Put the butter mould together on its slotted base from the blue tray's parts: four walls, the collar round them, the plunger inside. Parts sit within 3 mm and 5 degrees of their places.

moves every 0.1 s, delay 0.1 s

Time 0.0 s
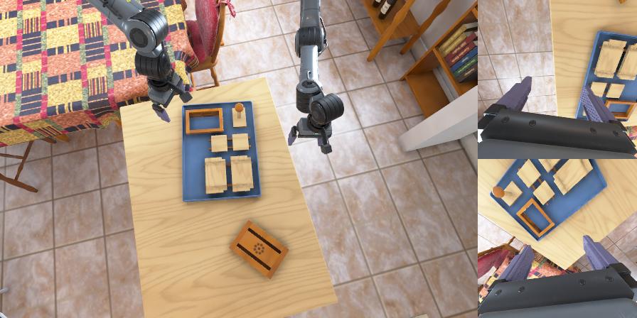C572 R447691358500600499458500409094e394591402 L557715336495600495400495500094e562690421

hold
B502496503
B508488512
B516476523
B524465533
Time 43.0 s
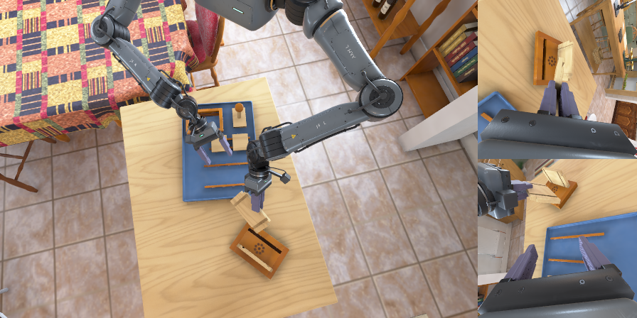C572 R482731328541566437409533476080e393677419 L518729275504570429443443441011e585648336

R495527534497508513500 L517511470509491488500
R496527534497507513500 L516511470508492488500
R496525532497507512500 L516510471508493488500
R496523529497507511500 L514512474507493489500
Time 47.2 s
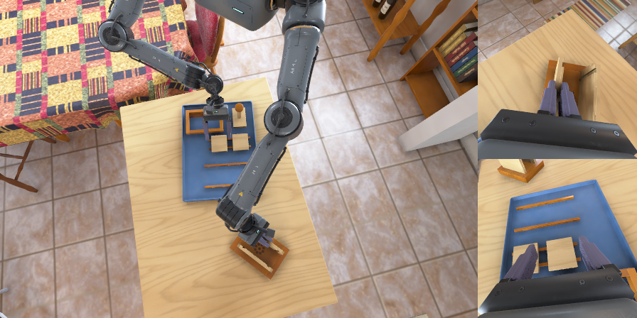C572 R479750354505568427400500493080e395682420 L526747252551578464441501419011e531660330

R500501500 L500500500500500500512
R500509496
R500518493
R500523492
R499524494
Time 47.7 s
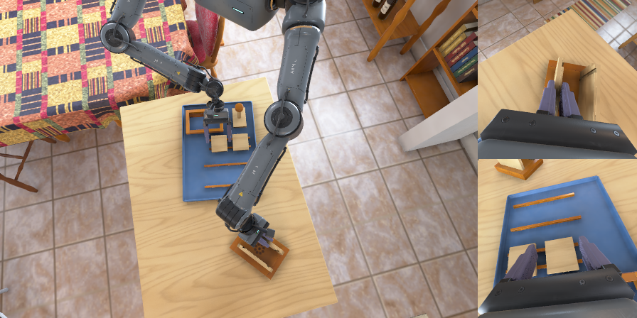C572 R479757351505568427400500493080e398682418 L526747252551578464441501419024e531660330

R500520497
R500514499
R500508500
hold
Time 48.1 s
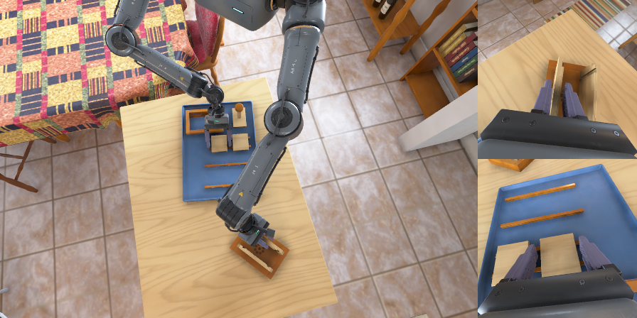C572 R479764350505568427400500493080e401683417 L526747252551578464441501419023e531660330

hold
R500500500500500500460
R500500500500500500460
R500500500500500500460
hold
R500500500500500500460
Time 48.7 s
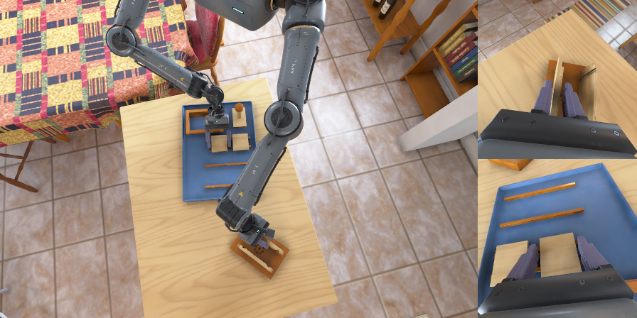C572 R479764350505568427400500493068e401683417 L526747252551578464441501419023e531660330

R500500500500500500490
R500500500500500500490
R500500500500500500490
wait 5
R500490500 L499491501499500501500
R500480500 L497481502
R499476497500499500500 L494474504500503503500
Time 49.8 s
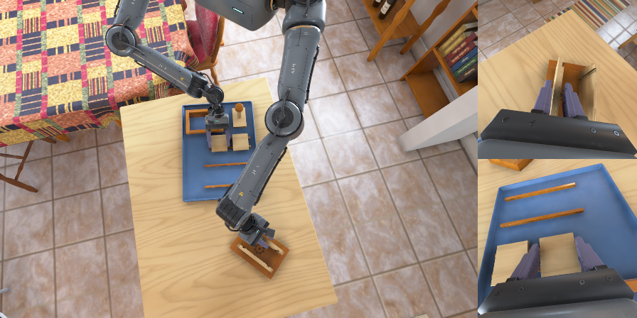C572 R479761351505568427400500493066e399682418 L526744253550578463441500419023e534658329

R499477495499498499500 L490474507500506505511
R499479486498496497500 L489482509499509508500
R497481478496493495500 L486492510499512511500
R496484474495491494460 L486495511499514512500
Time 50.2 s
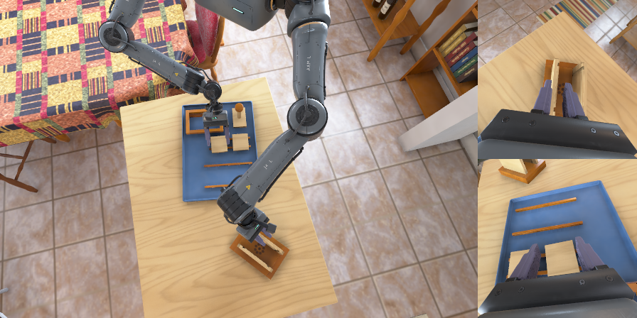C572 R478751346511566426401503488057e395678418 L521735256538582457433493426035e551651327

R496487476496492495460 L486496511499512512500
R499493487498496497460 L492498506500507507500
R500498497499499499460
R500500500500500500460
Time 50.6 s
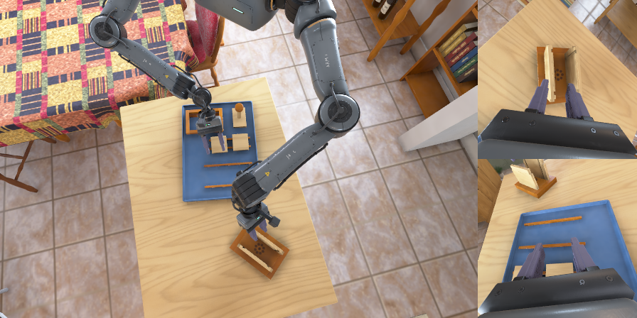C572 R477747338521562424402508479037e392674417 L517734259521585452425483437034e562650328

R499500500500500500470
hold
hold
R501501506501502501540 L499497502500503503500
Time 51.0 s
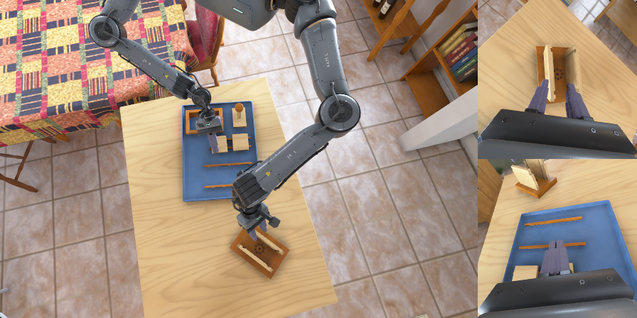C572 R477747338521562424402508479000e392674417 L517734259521585452425483437034e562650328

R501503513502503502540 L497494505499507506500
R503504519503504502540 L497493507499510509500
R502505521504505502540 L494491509499513512500
R502505520503505502540 L494489510499514513500
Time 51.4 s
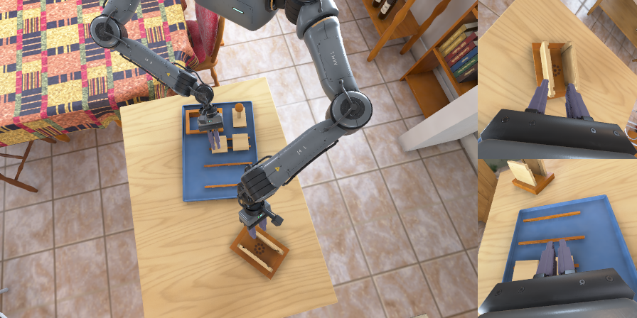C572 R478748345516565425401506484024e393677419 L515731261506586449420474446034e575648332

R502504517503505502540 L494488511499514513500
R502503514502504502534 L493488511498514513500
R501502510501502502500 L493488510498514513500
R500501506501501501500 L494488511499514513500
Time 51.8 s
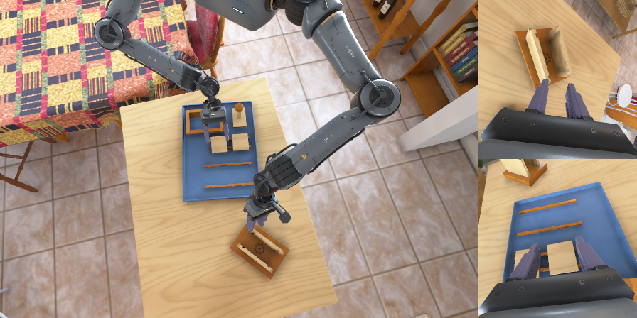C572 R479749352509568427400504491080e394680420 L512726266479583449417457464034e591646339

R500501502 L494487511499515514500
L494487511498515514500
L494488512498514513500
L494487512499514513500
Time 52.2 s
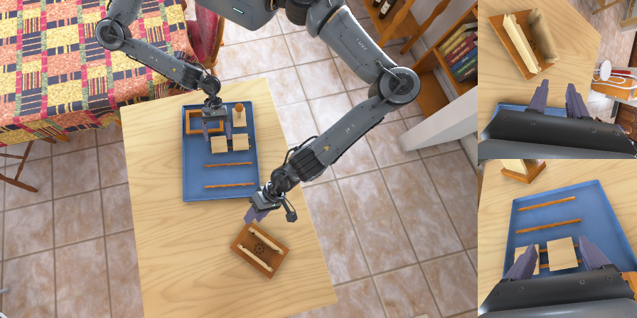C572 R479750353509568427400504491080e394680420 L510721271453575454422440483034e601645346

L495487512499514513500
L495486512499514513500
L495487513499514514500
L495487513498514513500
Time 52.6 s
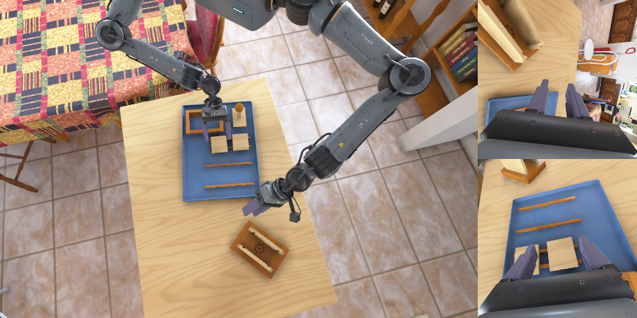C572 R479750353509568427400504491080e394680420 L507715276430563466433426500034e606643351

L496487512498514512500
L497488511499512511500
L498490509499510510500
L498493507499508507500
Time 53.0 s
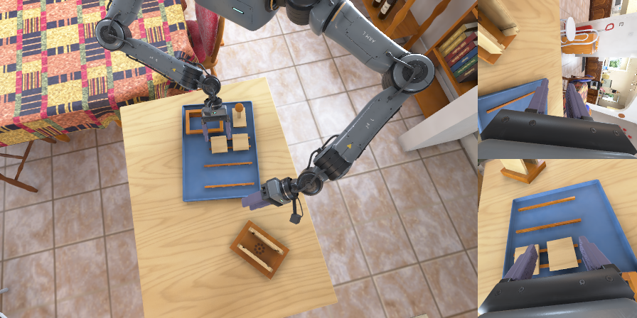C572 R479750353509568427400503491080e394680420 L506709282415549479448415513034e608644353

L498495505500505505500
L499497503500503503500
hold
hold
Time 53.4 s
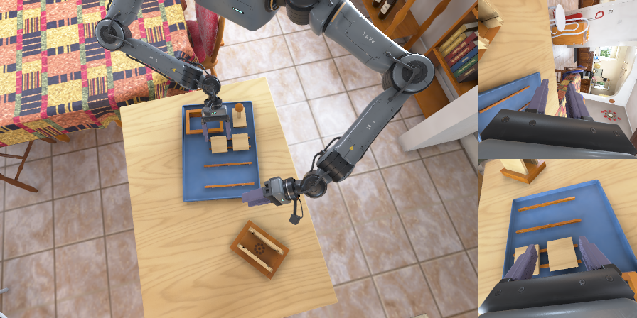C572 R479750353509568427400503491080e394680420 L505707284411543485455412518034e607644353

hold
R500509496500499501500
R501519493
R501525493500499501500
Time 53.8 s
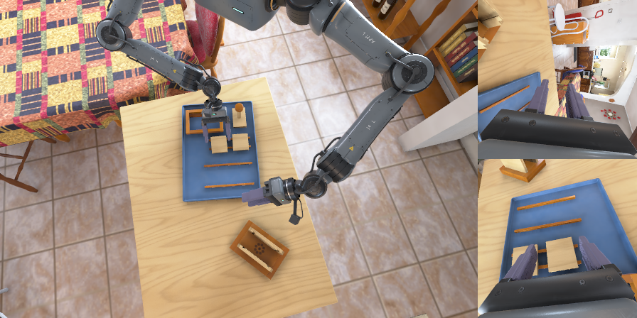C572 R479754351509568427400502491080e396680419 L505707284411543485455412518034e607644353

R501525494500499501500 L500500500
R500521496
R500515499
hold
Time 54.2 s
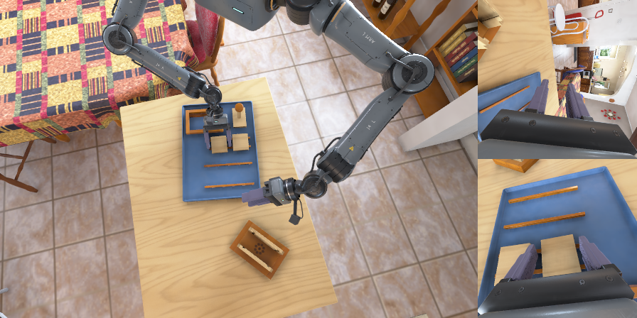C572 R479763349509568428401502490080e400682417 L505707284411543485455413518034e607644353

R500502500
hold
R500500500500500500460
R500499500500500500460
R500500500500500500460
R500500500
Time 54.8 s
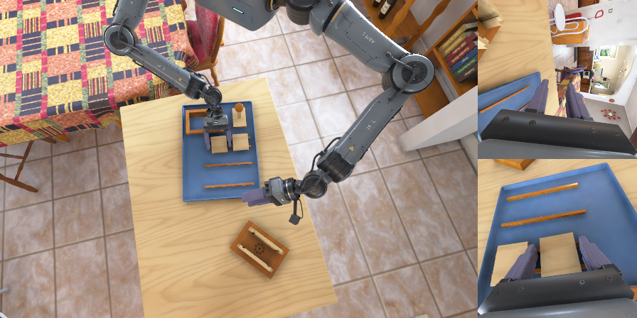C572 R479763349509568427401502490080e400682417 L505707284411543485455412518034e607644353

R500500500500500500460
R500500500500500500460
R500500500500500500490
R500500500500500500490
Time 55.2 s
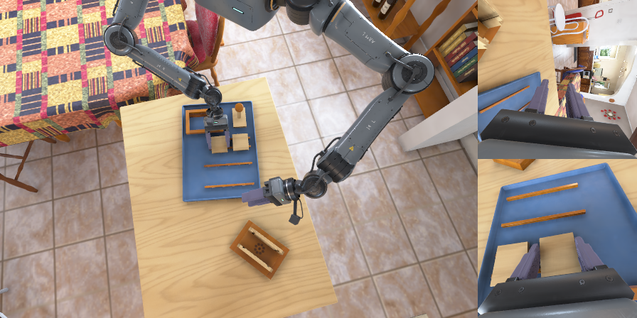C572 R479764349509568428401502490066e400682417 L505707284411543485455413517034e607644353

R500500500500500500490
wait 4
R500490500 L495503501
R500479499500499500500 L489506503
R498471493499498499500 L484509505
R497468485497495497500 L481511505
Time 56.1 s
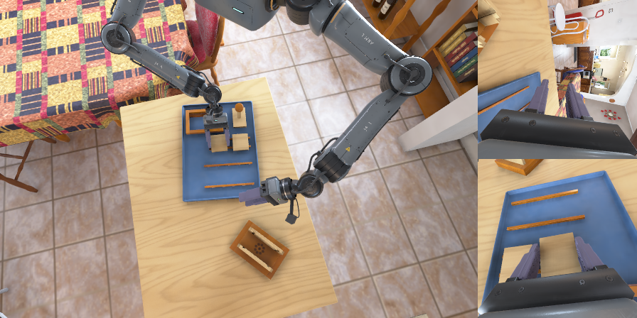C572 R479756348510568427401502488066e397680418 L501710285411543485455413517034e606645351

R496471472495491494500 L477512506
R495476461493488491500 L474513507
R494478457492486490500 L475514507
R493478458492486490500 L477514507e487506490
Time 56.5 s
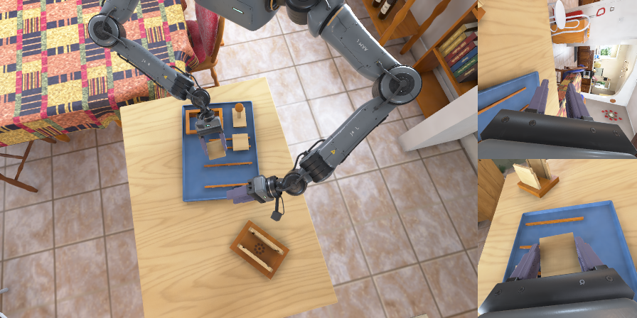C572 R477744333530559425405512471066e391671416 L490716287411543485455412517034e601649347

R493478458492486490500 L480512506
R493479458492486490500 L482509504
R493478459492487490500 L485509504
R493479462492487491500 L487507504
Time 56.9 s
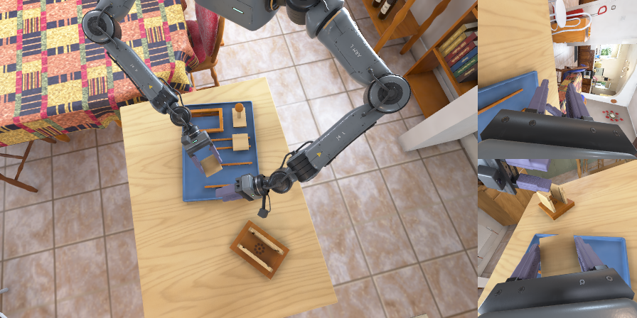C572 R474735315553544427415521451066e392668414 L482720290411543485455412518034e595652343

R495482466493488492500 L490506503
R495485471494491493500 L493504502
R496489479496493495500 L497502501
R498492486497495497500
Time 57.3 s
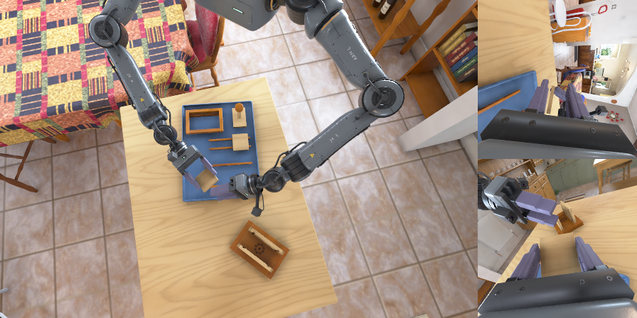C572 R472728302568531433426524437066e398669410 L479722291411543485455412518034e593654342

R499495492498498498500
hold
hold
L491505503
